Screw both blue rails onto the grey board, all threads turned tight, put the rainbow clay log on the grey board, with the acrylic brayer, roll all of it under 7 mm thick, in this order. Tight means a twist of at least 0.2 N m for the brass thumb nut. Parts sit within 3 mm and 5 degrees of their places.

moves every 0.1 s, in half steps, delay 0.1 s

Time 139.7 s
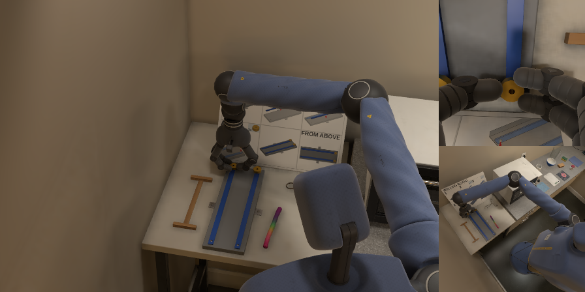C538 R514866687501600500403501524014t500478658i515511660m485518661e596752620

Rt500494501i500511500m500506500
Rt500491500i500518500m500509499
R498494506t500495500
Rt500499500i500511501m500503499
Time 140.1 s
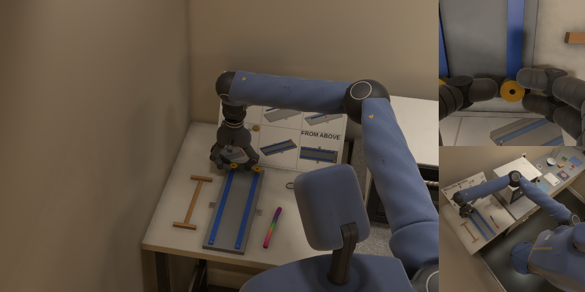C538 R514866687500600500403500524027t500472658i515519659m485524661e597752620

Rt500502501i500502501
hold
Rt500501500i500498500
hold
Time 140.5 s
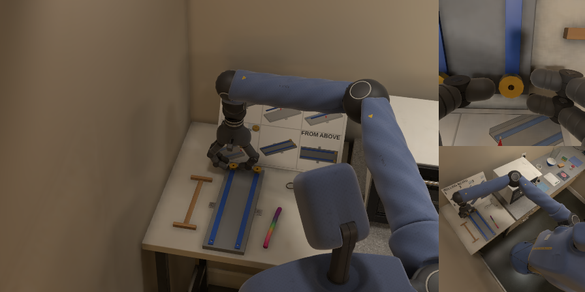C538 R514866688500600500403500525033t500472659i515528660m485527660e597752620

hold
R499496497
hold
R499490497
R498480495501500498500
R496466492501498498500
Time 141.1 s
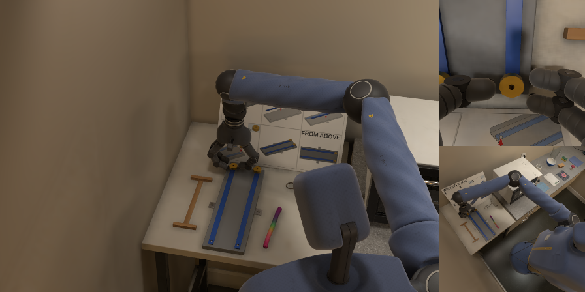C538 R514865688500600500403500525033t500472658i515527660m485527660e597751620

R496456492e483464487
R498454493e482456485
R498460495e483470489
R499472496
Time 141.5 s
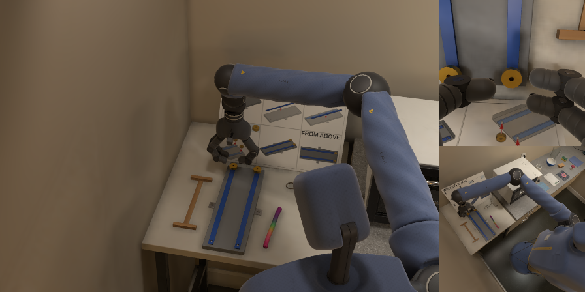C538 R513858687500600500403500524033t500472658i515527660m485527660e596744618

hold
hold
hold
hold
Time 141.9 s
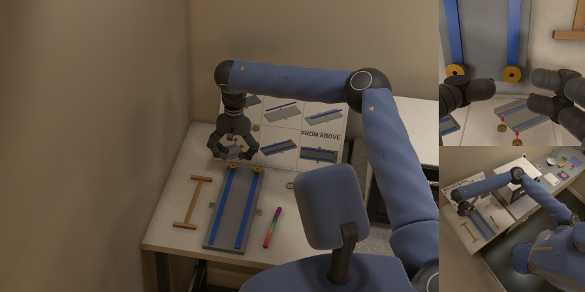C538 R514855687500600500403500524033t500472658i515527660m485527660e596742617

Rt500499502i500501502m500501502
R499496497t500489511i500512511m500510510
Rt500467520i500534519m500534519
Rt500451516i500551515m500551516
Rt500456507i500544507m500544507
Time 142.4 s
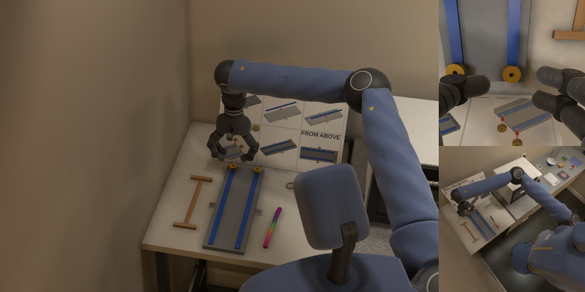C538 R514854687501600500403500524079t500449676i515551677m485550676e596742617

Rt500470499i500525500m500525500
Rt500484497i500513498m500513498
Rm500508499
Ri500504499
